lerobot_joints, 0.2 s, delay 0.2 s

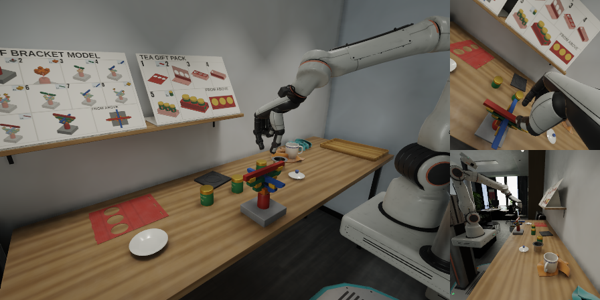R joints -50 -14 121 -50 60 47, 421 307 283, 1 0 -100, 100 8 1, 15, tips 21 41 177, 22 93 178, 9 62 105, -14 57 94, -30 55 84. Torso joints 478. Base. Camera -115 841 536, 79 -52 -34, -55 -83 -1
{"j1.pos": -50.3, "j2.pos": -14.2, "j3.pos": 120.5, "j4.pos": -50.3, "j5.pos": 59.6, "j6.pos": 46.6, "grip.pos": 11, "thumb_x.pos": 21.4, "thumb_y.pos": 40.8, "thumb_z.pos": 176.8, "index_x.pos": 21.5, "index_y.pos": 92.8, "index_z.pos": 178.3, "middle_x.pos": 9.1, "middle_y.pos": 61.5, "middle_z.pos": 104.9, "ring_x.pos": -14.3, "ring_y.pos": 57.4, "ring_z.pos": 93.5, "little_x.pos": -30.2, "little_y.pos": 55.5, "little_z.pos": 84.3, "t1.pos": 477.8, "forward.pos": 0.0, "left.pos": 0.0, "turn_left.pos": 0.0}

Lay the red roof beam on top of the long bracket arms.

{"done": true}
